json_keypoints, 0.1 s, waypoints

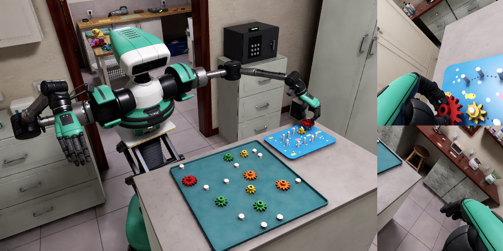R 359 -381 1148, 0 -1 -100, 100 -8 0, 96, tips 15 -12 123, 21 106 124, 4 106 125, -13 107 122, -28 104 102. L 531 636 946, -1 2 -100, -91 -40 0, 13, tips 15 -31 124, 24 -60 125, 6 -59 125, -10 -42 58, -22 -40 53. Base. Camera 1177 -467 1665, -72 45 -52, 57 82 -7
{"right": {"points": [359.6, -380.0, 1268.1, 301.4, -375.8, 1148.3, 417.0, -385.6, 1147.9], "thumb": [14.9, -12.0, 123.1], "index": [21.1, 105.7, 124.2], "middle": [3.9, 106.3, 125.3], "ring": [-12.5, 106.7, 121.6], "little": [-28.1, 104.4, 102.2]}, "left": {"points": [532.1, 633.4, 1065.9, 515.7, 629.3, 945.9, 546.0, 642.7, 945.9], "thumb": [15.1, -31.1, 124.4], "index": [24.1, -59.9, 125.1], "middle": [5.9, -58.6, 125.3], "ring": [-9.7, -41.7, 58.5], "little": [-21.5, -40.4, 53.2]}, "base": [0.0, 0.0, 0.000]}

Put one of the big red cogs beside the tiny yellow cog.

{"right": {"points": [360.1, -379.6, 1267.8, 301.8, -375.4, 1148.0, 417.4, -385.1, 1147.6]}, "left": {"points": [531.4, 634.9, 1056.5, 521.9, 632.1, 936.5, 540.2, 640.0, 936.5], "thumb": [15.9, -37.1, 123.1], "index": [23.5, -56.7, 124.1], "middle": [5.9, -56.3, 124.4], "little": [-21.3, -40.4, 53.3]}, "base": [0.2, 0.3, 0.000]}
